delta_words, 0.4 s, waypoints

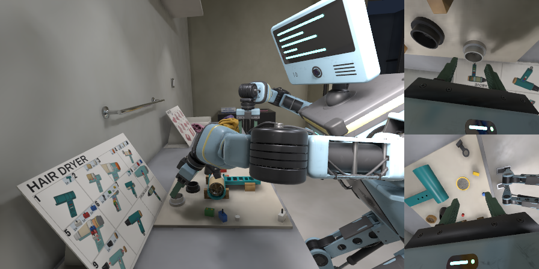R 218 243 995, 0 100 0, 98 0 -22, 60. L -104 356 665, -53 83 19, -34 1 -94, 63. Base. Camera 424, -1 23 97, 100 5 0

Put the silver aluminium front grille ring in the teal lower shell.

R right 1 L down 28 near 1 tipleft 1 B500500500
